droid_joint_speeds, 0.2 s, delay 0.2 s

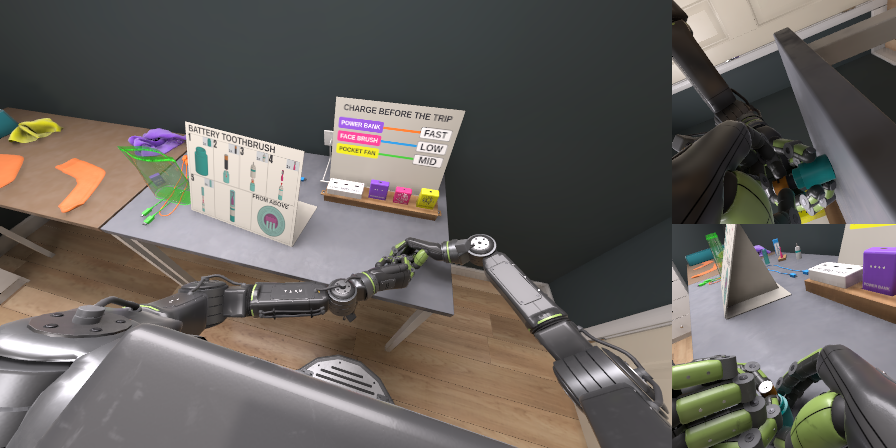R joints 37 31 -50 69 109 -62 -23, 443 -66 20, -54 55 -64, 71 71 2, 18, tips 16 29 124, 24 61 126, 7 62 125, -10 43 56, -22 42 51. L joints 25 24 -74 102 -42 -29 0, 449 -66 50, 95 -9 -30, 7 99 -8, 3, tips 17 -33 107, 18 -58 108, 6 -44 68, -10 -41 60, -22 -40 55. Torso joints 457. Base. Camera 94 19 619, 59 17 -79, 27 -96 0

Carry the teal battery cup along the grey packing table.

[0.00, 0.00, 0.00, 0.00, 0.00, 0.00, 0.00, 0.97, -0.002, -0.001, 0.007, 0.000, 0.000, 0.000, 0.000, 0.000, 0.000, 0.000, 0.000, 0.000, 0.000, 0.000, 0.000, -0.01, -0.01, 0.01, -0.02, -0.02, 0.01, 0.01, 0.95, 0.000, 0.016, 0.001, 0.000, -0.020, 0.005, 0.000, 0.000, 0.000, 0.000, 0.000, 0.000, 0.000, 0.000, 0.000, 0.000, 0.000, 0.000, 0.00]
